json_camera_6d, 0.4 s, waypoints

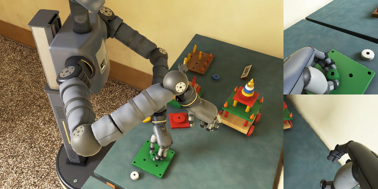R 204 103 984, 0 70 71, 99 11 -10, 48, tips 15 16 124, 23 78 125, 6 79 125, -10 40 66, -21 39 59. L 54 260 1244, -30 82 50, -53 -57 62, 19, tips 14 -29 124, 24 -64 125, 5 -63 125, -10 -40 60, -21 -41 54. Base. Camera 1101, 0 -70 -71
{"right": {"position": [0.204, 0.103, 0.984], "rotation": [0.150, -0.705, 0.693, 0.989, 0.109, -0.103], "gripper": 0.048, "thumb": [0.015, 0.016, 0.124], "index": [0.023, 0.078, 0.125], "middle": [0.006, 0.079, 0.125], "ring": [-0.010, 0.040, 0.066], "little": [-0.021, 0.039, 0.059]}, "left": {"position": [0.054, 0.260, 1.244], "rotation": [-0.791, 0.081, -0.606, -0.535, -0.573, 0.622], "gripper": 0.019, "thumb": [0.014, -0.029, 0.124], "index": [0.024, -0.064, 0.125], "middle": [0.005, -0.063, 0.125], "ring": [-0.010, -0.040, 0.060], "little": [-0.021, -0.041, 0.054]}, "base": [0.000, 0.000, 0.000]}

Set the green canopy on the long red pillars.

{"right": {"position": [0.205, 0.103, 0.984], "rotation": [0.150, -0.705, 0.693, 0.989, 0.108, -0.103], "gripper": 0.048, "thumb": [0.015, 0.016, 0.124], "index": [0.023, 0.078, 0.125], "middle": [0.006, 0.078, 0.125], "ring": [-0.010, 0.041, 0.066], "little": [-0.021, 0.039, 0.059]}, "left": {"position": [0.054, 0.257, 1.242], "rotation": [-0.790, 0.083, -0.608, -0.536, -0.574, 0.619], "gripper": 0.004, "thumb": [0.019, -0.056, 0.114], "index": [0.022, -0.051, 0.120], "middle": [0.005, -0.050, 0.120], "ring": [-0.010, -0.041, 0.058], "little": [-0.021, -0.041, 0.052]}, "base": [0.000, 0.000, 0.000]}
